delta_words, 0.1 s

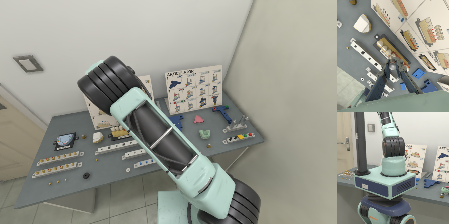R -271 608 485, 0 100 0, 23 0 97, 16. Base. Camera 741, 0 74 67, 100 0 0

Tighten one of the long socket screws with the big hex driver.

R up 1 cw 4 tipright 1 close 16 B500500500
